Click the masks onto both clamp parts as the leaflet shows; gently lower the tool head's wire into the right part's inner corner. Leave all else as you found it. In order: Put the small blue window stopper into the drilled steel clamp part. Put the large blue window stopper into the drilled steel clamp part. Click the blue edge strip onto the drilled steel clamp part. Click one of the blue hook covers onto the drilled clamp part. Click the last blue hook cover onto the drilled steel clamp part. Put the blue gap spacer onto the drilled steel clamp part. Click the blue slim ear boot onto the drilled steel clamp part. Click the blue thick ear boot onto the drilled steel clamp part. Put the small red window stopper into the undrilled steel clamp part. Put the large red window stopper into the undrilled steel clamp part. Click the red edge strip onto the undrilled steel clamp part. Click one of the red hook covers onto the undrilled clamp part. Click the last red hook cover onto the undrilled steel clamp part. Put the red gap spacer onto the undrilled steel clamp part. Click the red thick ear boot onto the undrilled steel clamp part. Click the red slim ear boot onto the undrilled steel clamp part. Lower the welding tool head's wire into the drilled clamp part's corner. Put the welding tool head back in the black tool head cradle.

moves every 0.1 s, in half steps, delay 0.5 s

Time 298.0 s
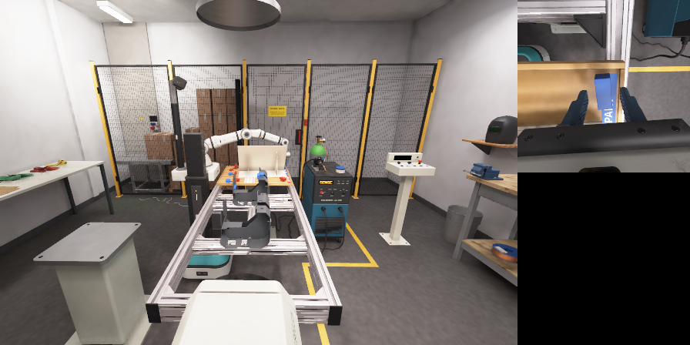C517 R564640753500600500600500503047e475558735

R500500500500500500460
R500498500500500500460
R500500500500500500460
R500500500500500500466
hold
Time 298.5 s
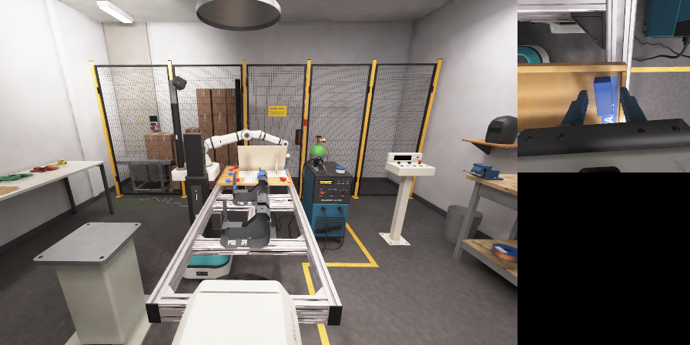C517 R564642753500600500600500503047e476558735

hold
hold
hold
hold
R499486498
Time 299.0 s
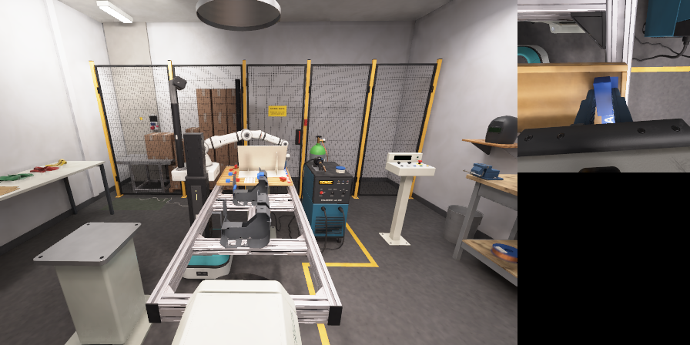C517 R564642753500600500600500503022e476558736

R498470496
R490446489
R482428480
R471412467
R463406460500502500500
R461406454
R459408451
R460410448
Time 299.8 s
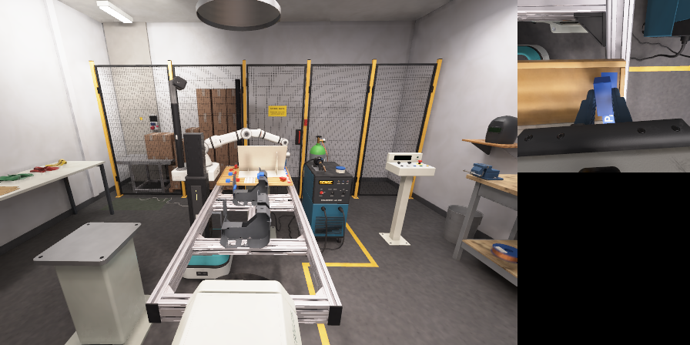C517 R563634752500600500600500503022e473550734

R460408448501502502500
R460410448
R459412446498502501500
R460414444498502501500
R459416442
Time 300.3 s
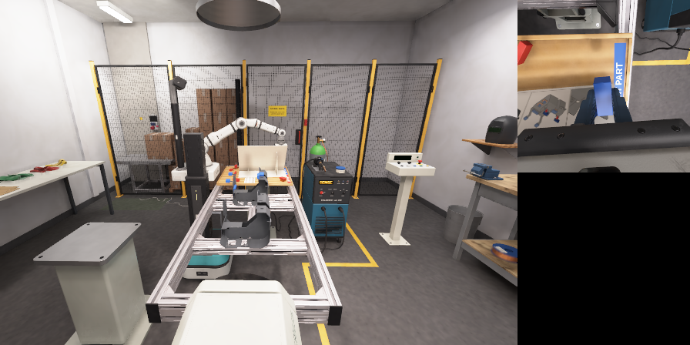C517 R553610740501600500600499502022e462526727

R457420436
R454426431500502500500
R454432425
R454440420498502501500
R453454414499502503500
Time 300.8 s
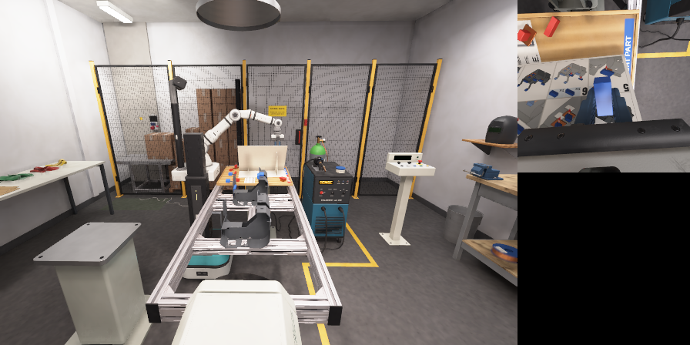C517 R543587726501600500600499501022e450511720

R454466407
R454482402
R455494400500502500500
R457508399
R461516399498502501500
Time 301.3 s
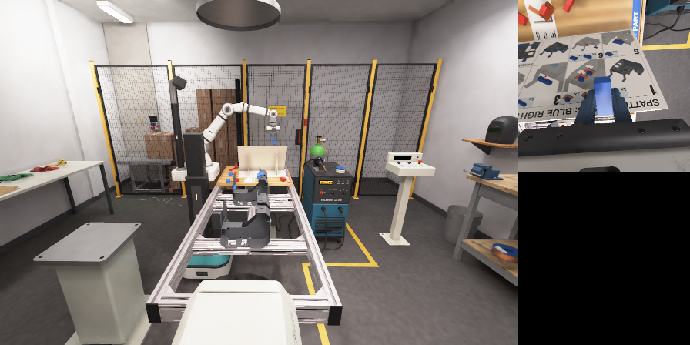C517 R532570707501600500600499499022e438501712

R463522398
R466528399
R466530399500502500500
R467534401
R467534401498502501500
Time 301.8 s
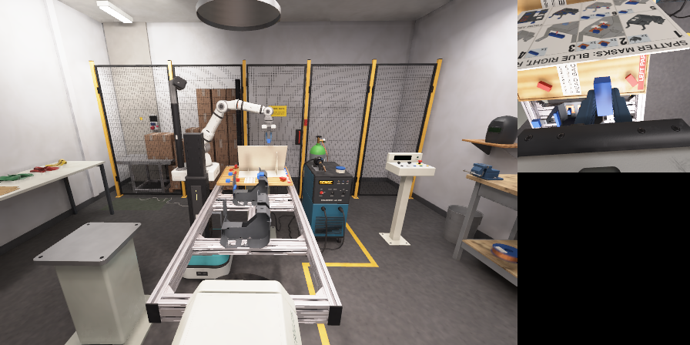C517 R520567681501600501600499498022e430497703

R467536403
R469538402
R471538401499502498500
R470542404
R472544412
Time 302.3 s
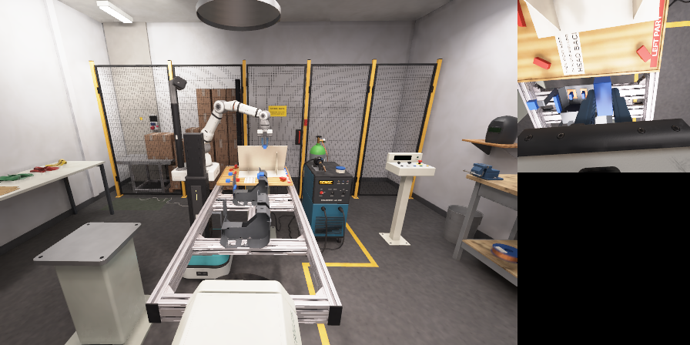C517 R512575654500600501600500497022e429499692

R479548432498500501500
R488550455
R494542478
R497528495
R500512500
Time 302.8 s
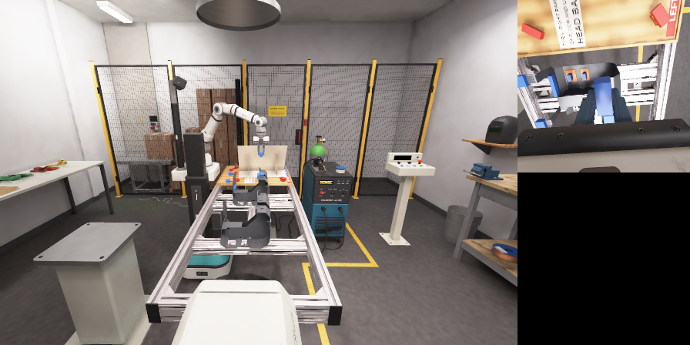C517 R504586629501600501600499495022e430505680

hold
hold
hold
R501500502
R504504503
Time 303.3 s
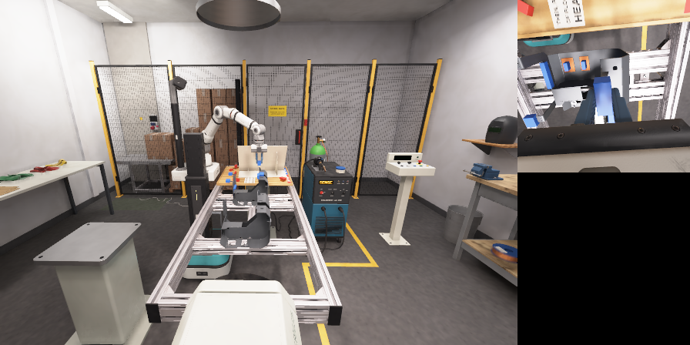C517 R502596620500600500600500495022e432508675

R504510503
R503510501
R502510499
R500508500
R501510502
R501510502
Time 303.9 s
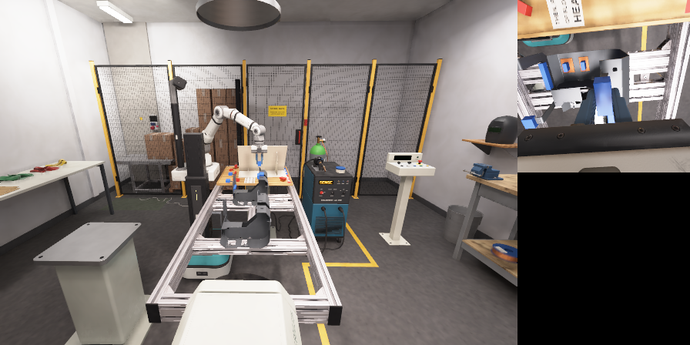C517 R502597621500600500600500495022e433509675

R500510500
R500510500
R500510500
R500510500
R500508500
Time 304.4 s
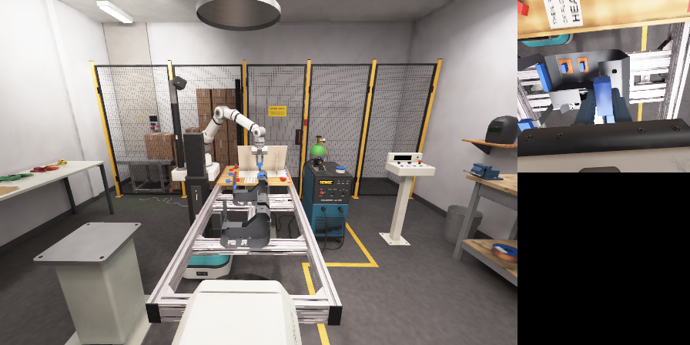C517 R503600621500600500600500495022e433509675

R498508501
R498510501
R500510500
R502510499
R499510503
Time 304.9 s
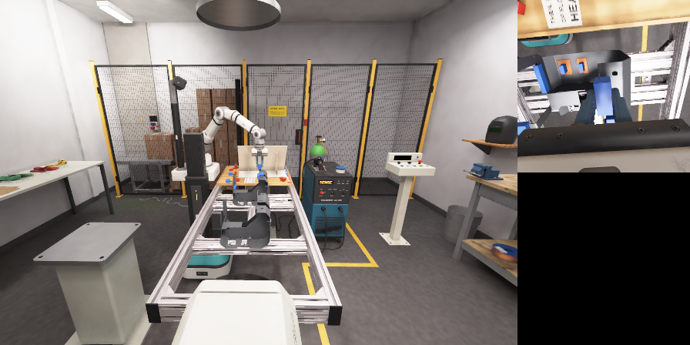C517 R503603621500600500600500495022e434510674

R499514503
R499518503
R499522503
R499526503
R499530503
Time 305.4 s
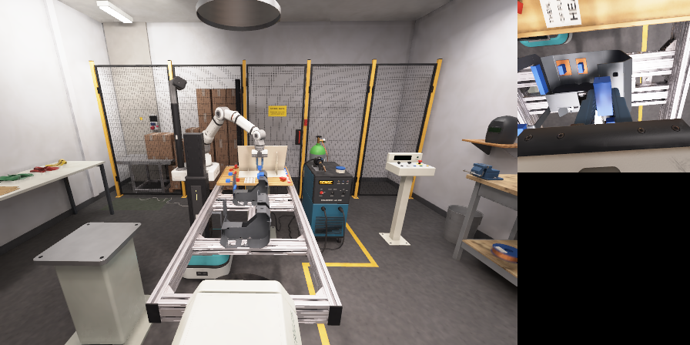C517 R503604620501600500600499495022e434511674

R502500499500500500500
R501500502
R501500502500500500500
hold
hold
hold
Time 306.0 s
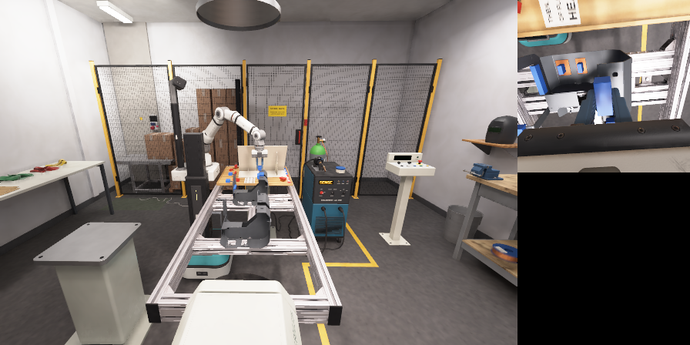C517 R503604620501600500600499495022e434511674

R499498503
R499496503
hold
R499500503
hold
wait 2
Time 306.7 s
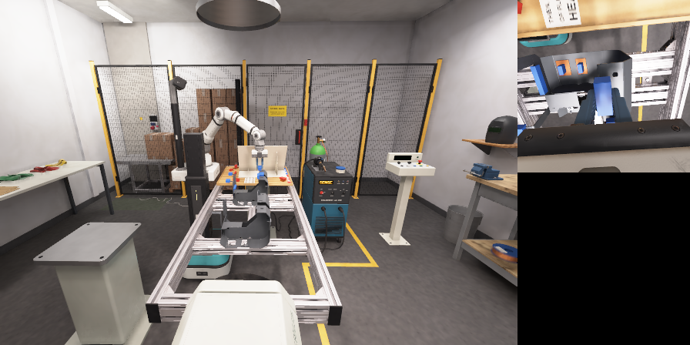C517 R503604620501600500600499495022e434511674

hold
hold
hold
R501500502500500500513
hold
hold
R500498500
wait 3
R498488501
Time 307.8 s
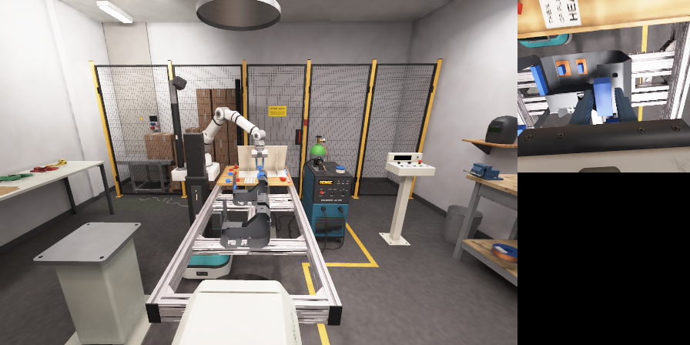C517 R503605621501600500600499495035e434511674

R498474505
R498454519500498500500
R497440537501496502500
R495436564500492500500
R494442587500488500516
R494448600500484500500
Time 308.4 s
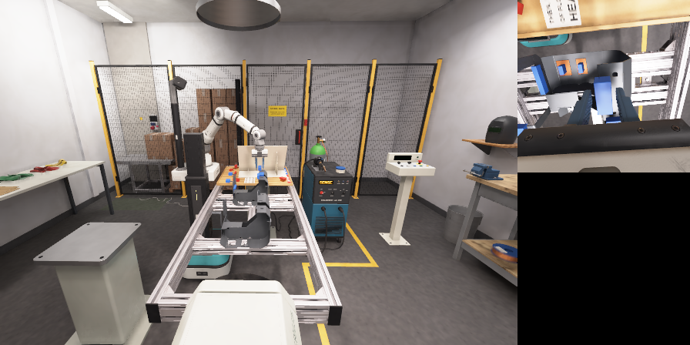C517 R503602621501600500600499495035e433510675

R492452601501484502500
R492454601501484502500
R493456603500484500500
R494458605500482500500
R494460605501482502500
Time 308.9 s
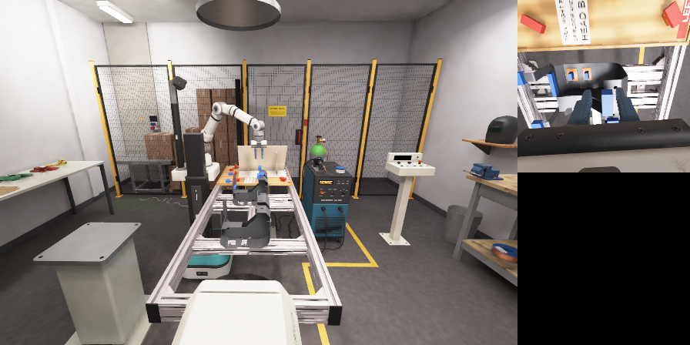C517 R501587638501600500600499504041e426500687

R494462605501484502500
R495466606503484501500
R492474610502482499500
R495482611500482500500
R495496611500484500500
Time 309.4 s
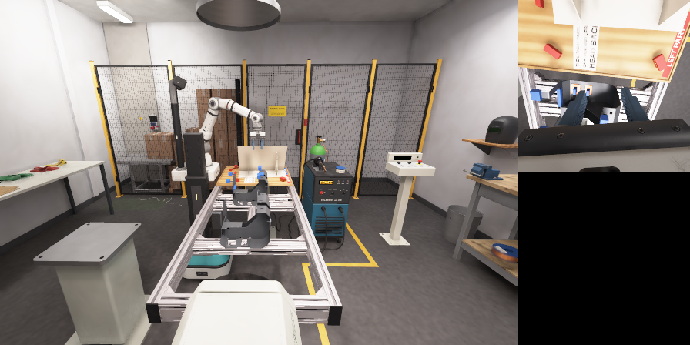C517 R499576665500600499598500519051e417491701

R496510610503484501500
R496526608503484501500
R496540604501482502500
R498554598500482500500
R497562592502482499500
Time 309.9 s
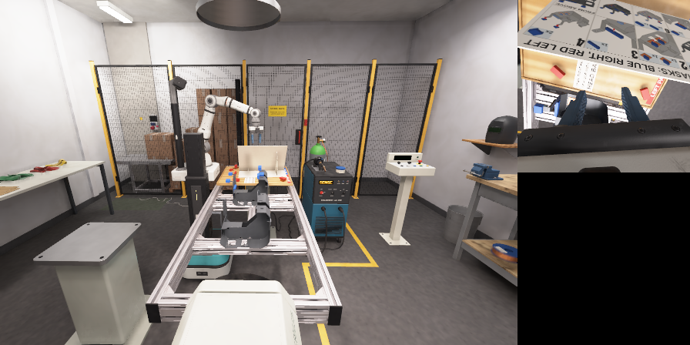C517 R497570693500600499594500534051e409487712

R496570586502484499500
R496576581502484499500
R499582578502482499500
R500584575501482502500
R498584572501484502500
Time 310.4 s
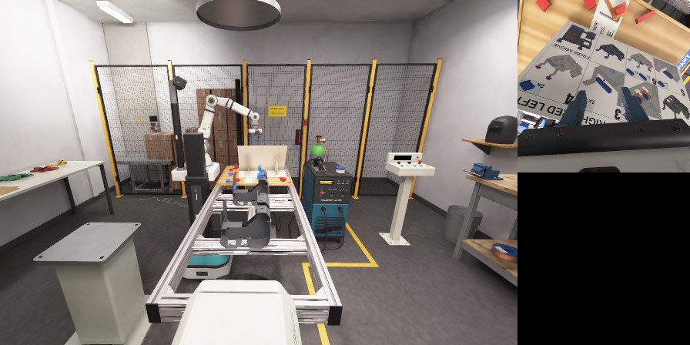C517 R496581720500600499588501548051e409487718

R497586570502484499500
R498588567502484499500
R498586563502486499500
R500578551502490499500
R498566538500494500500
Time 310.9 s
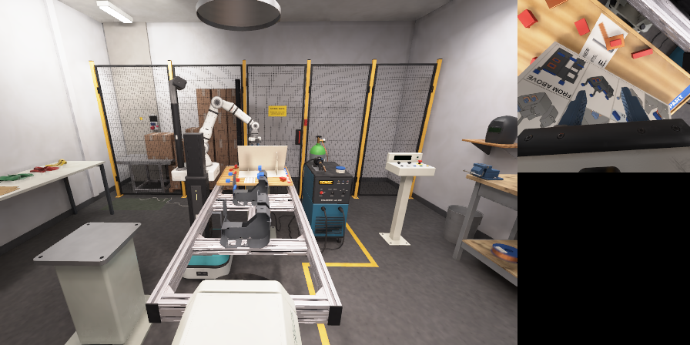C517 R495602740499600499579501561051e420491725

R499546521
R500530509
R500514500502500499500
hold
hold
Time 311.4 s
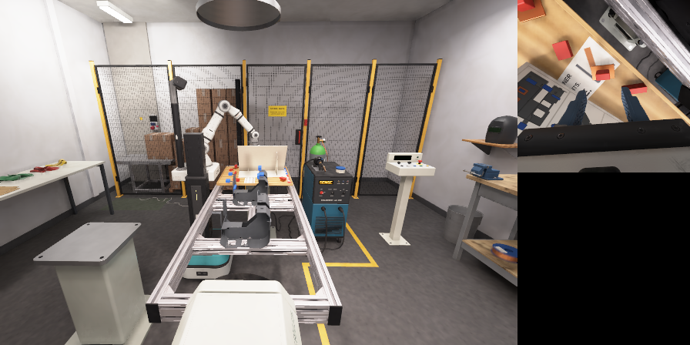C517 R494623754499600499573501569051e432499734

hold
R497508499
R496516495
R495532494500498500500
R495542494
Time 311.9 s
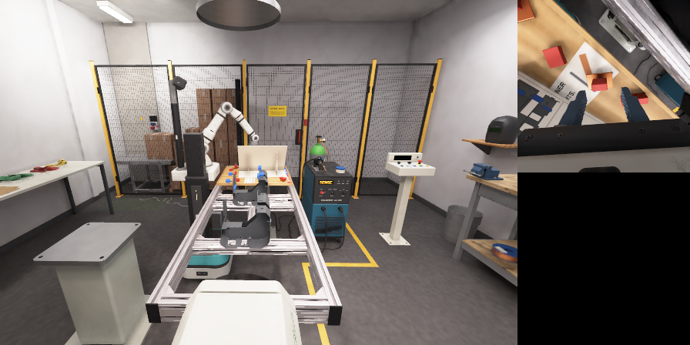C517 R494627755499600500572500569051e434500735

R496544495
R499536498
R500526500
R500516500
hold
hold
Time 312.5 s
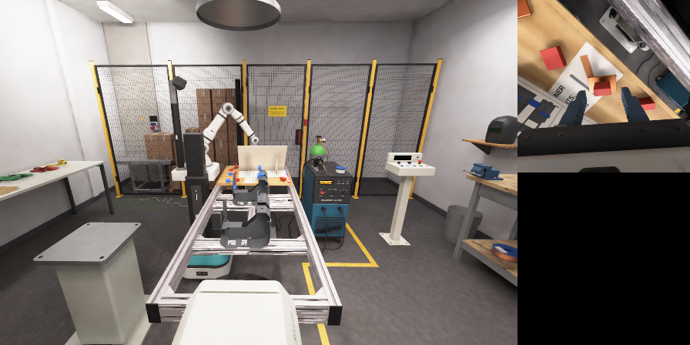C517 R493635754499600500572501570051e438503736

R500500500502500499460
R500500500502500499460
R500500500500500500460
R500498500500500500460
R500500500500500500467
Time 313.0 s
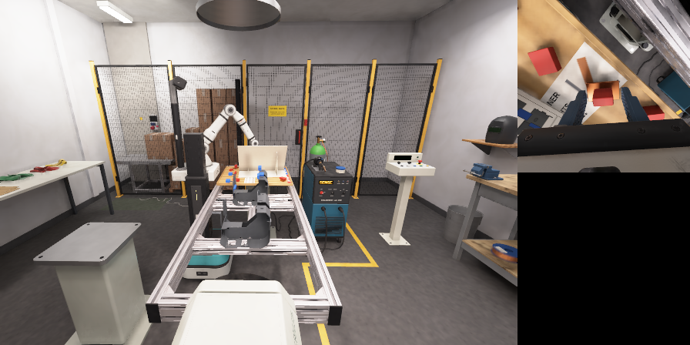C517 R493640754499600500572500570051e441505737

hold
hold
hold
R500486500
R499468498
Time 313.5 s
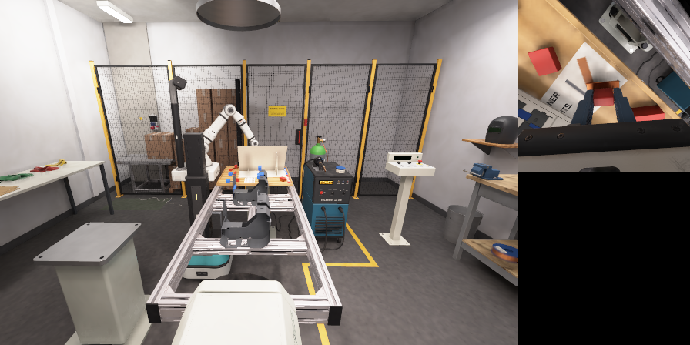C517 R493640754500600501572500570028e441505736

R499440487499498498500
R496418473500496500500
R496404458500494500500
R496400449498490501500
R496398444498488501500
R497398442498488501500
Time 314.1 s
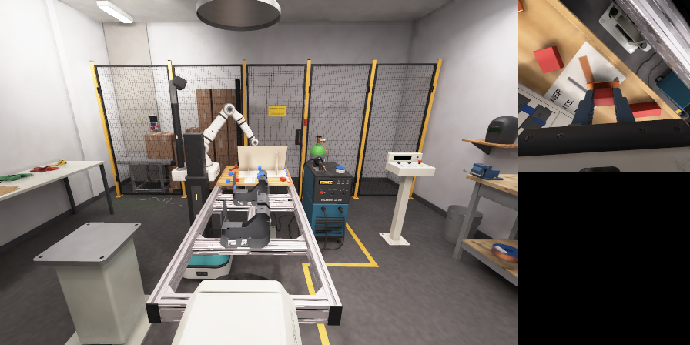C517 R493633753500600500571500570027e437502735

R495400438500488500500
R495402438500488500500
R496404435498490501500
R495404434498490501500
R495408429498488501500
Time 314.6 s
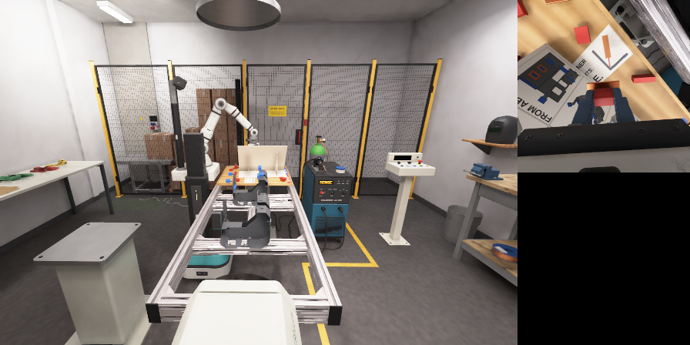C517 R492608740500600500565500576027e420491725

R495412423498488501500
R497420418498488501500
R498428410500488500500
R496444402498488501500
R494464394498490501500
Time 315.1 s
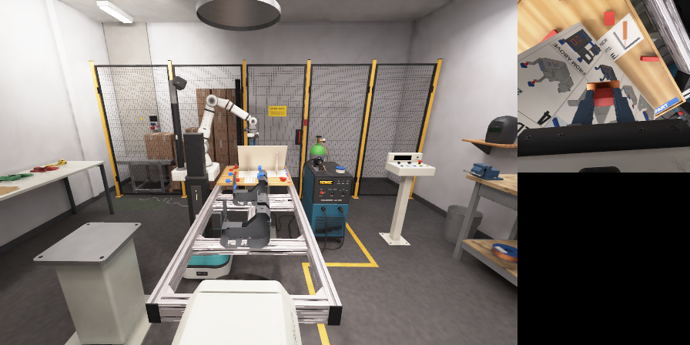C517 R491583723500600500557499582027e405486719

R495500392498490501500
R496532393498488501500
R497564409498488501500
R496586427498488501500
R498602444500488500500
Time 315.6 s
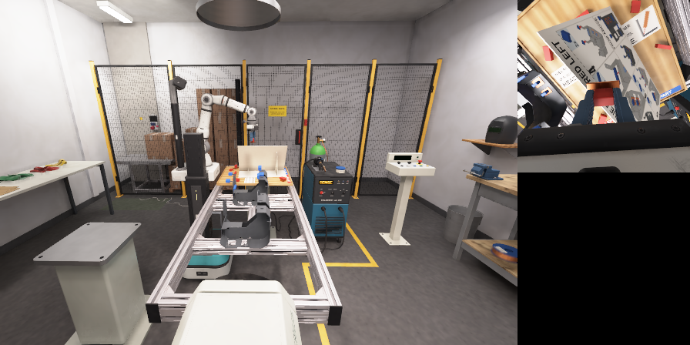C517 R490566699500600500548500588027e401485714

R499608456500488500500
R499612465499488498500
R498610472497490499500
R498598481498492501500
R499582487500494500500
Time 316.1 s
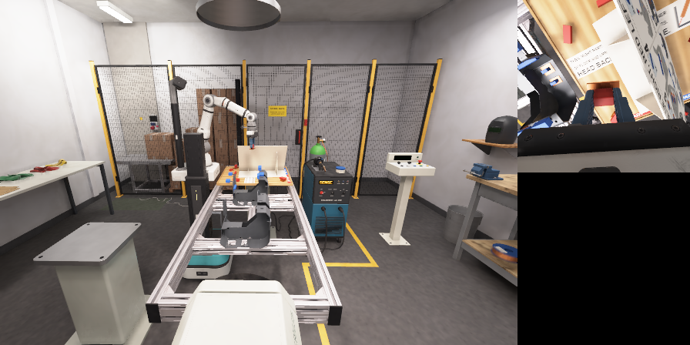C517 R489583677500600501538499592027e409487707

R498556492
R497534495
R499514498
hold
hold
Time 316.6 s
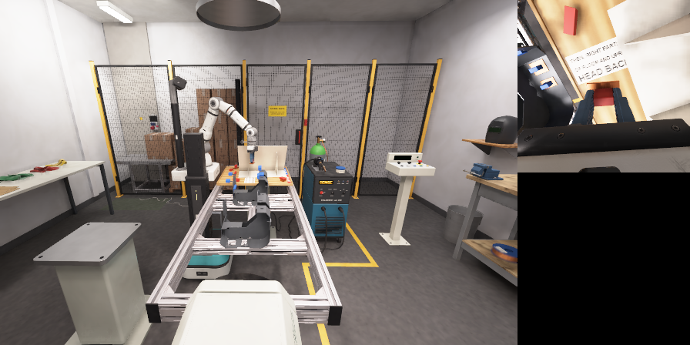C517 R489609670500600500530500595027e421493699

hold
B499500500
B496500500
B491500500
B487500500
B482500500
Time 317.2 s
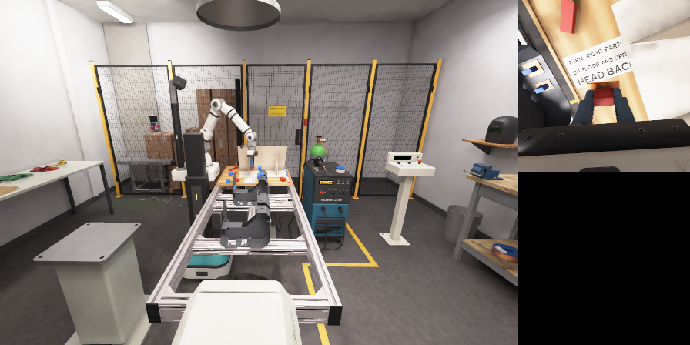C517 R488613670500600500530500595027e423495698

B477500500
B473500500
B469500500
B465500500
B462500499
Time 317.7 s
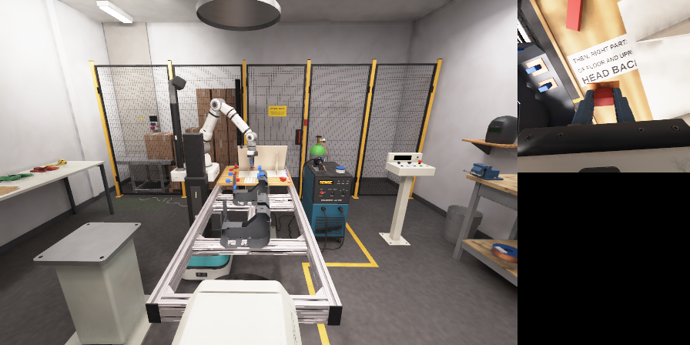C517 R488613664500600500530500595027e423495693

B458500499
B455500499
B453500499
B451500499
B449500499
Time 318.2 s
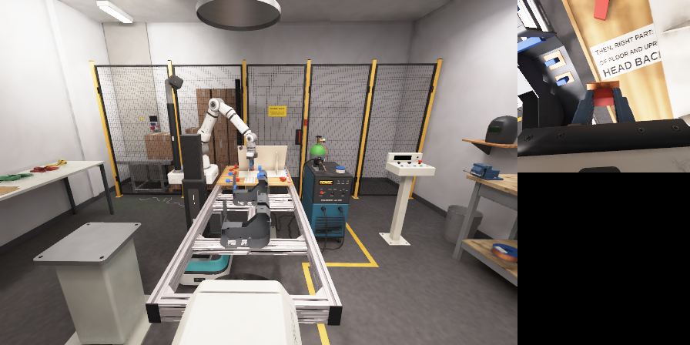C517 R487613648500600500530500595027e422495676

B447500499
B447500498
B447500498
B446500498
B447501498
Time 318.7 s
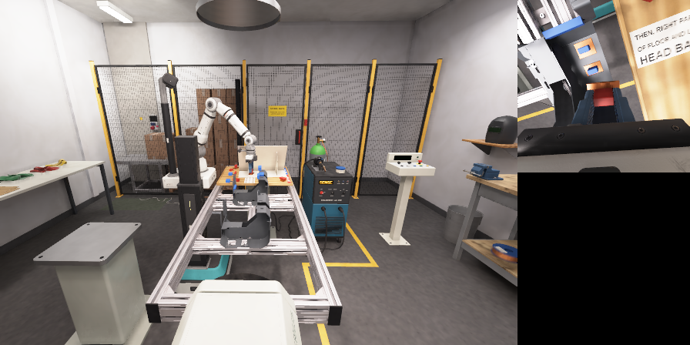C517 R486613623500600500530500595027e421495651

B448501498
B449501499
B451501499
B453501499
B456501500
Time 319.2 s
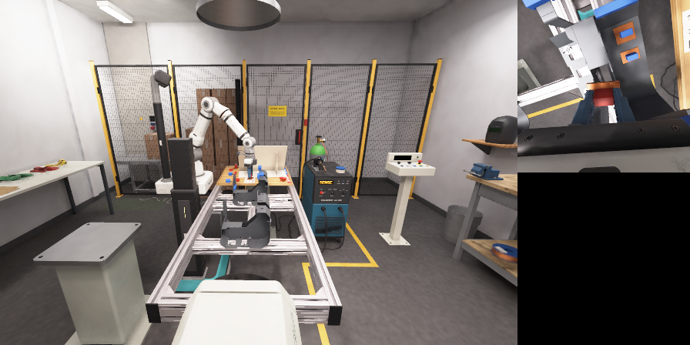C517 R485613595500600500530500595027e419495624

B459501501
B462501502
B466501502
B470501502
B474501502
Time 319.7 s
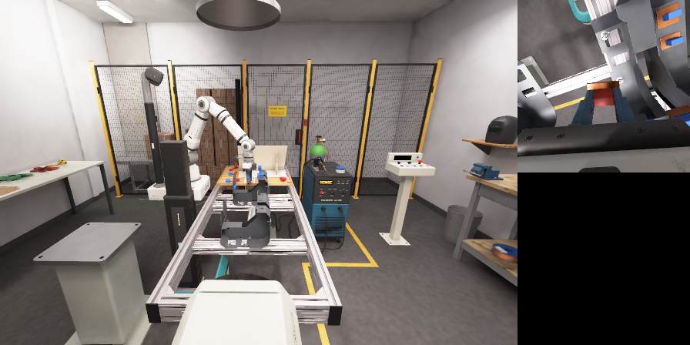C517 R483614569500600501531499595027e418495598

B478501502
B482501502
B487501502
B492501502
hold
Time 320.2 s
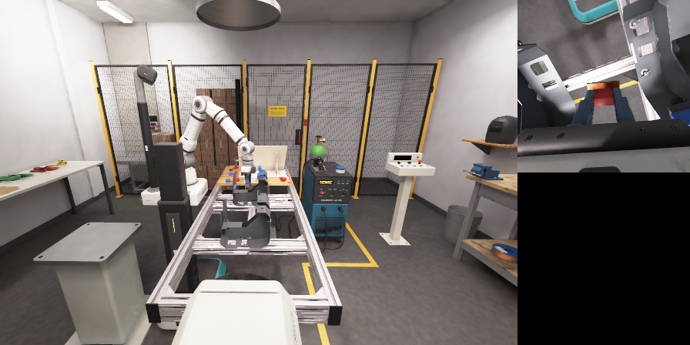C517 R482613552500600500531500595027e417495581

hold
R500500500 B500500500
R495506494
R490514483500498500500
R482528466500494500500
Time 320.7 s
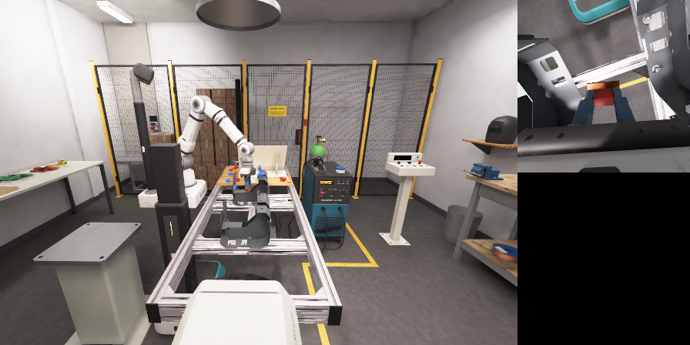C517 R482613546500600500531500595027e417495575

R474540450500490500500
R468554436500486500500
R464560428498484501500
R467562425498484501500
R471560425498484501500
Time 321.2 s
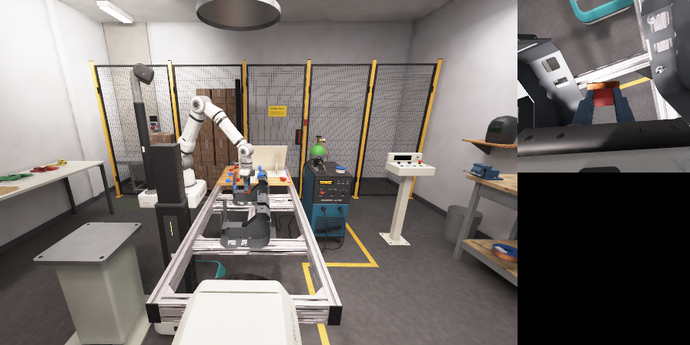C517 R480617542500600500529500596027e418496573

R486552427498486501500
R502542435498488501500
R526534443498488501500
R540532454499488498500
R538536469499492498500
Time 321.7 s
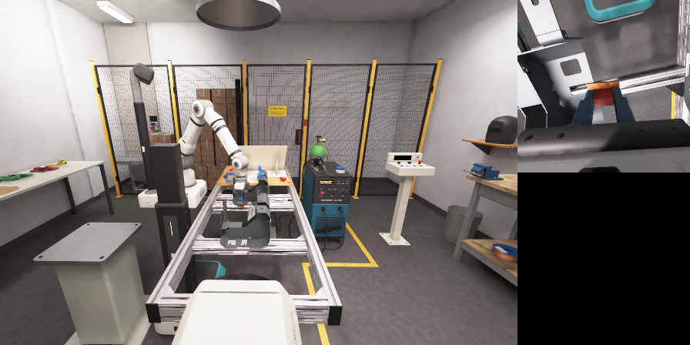C517 R472632524500600501516499599027e422503559

R525540482500496500500
R512534492
R504524498
hold
hold
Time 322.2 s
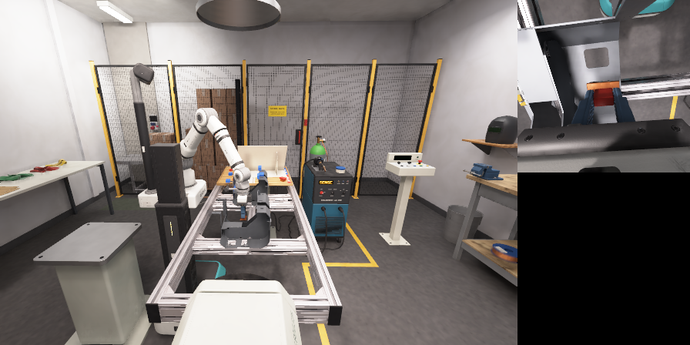C517 R478642511500600500506500600027e430513549

hold
R500500500
hold
R501504502
R501506502
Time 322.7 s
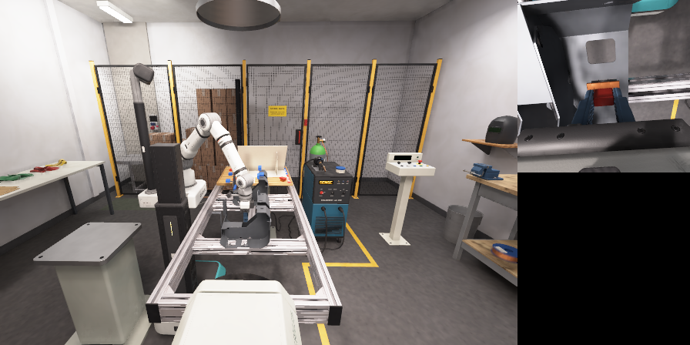C517 R480648510500600500505500600027e433518547

R501508502
R501508502
R501508502
R500508500
R500508500
R500508500
R500508500
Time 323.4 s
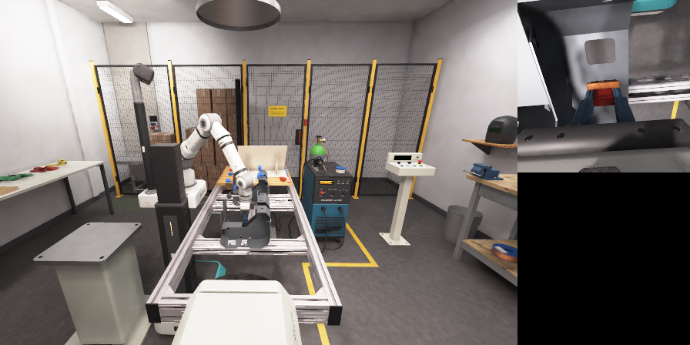C517 R480650510500600500505500600027e434519546

R500508500
R498508501
R498508501
R500498500
hold
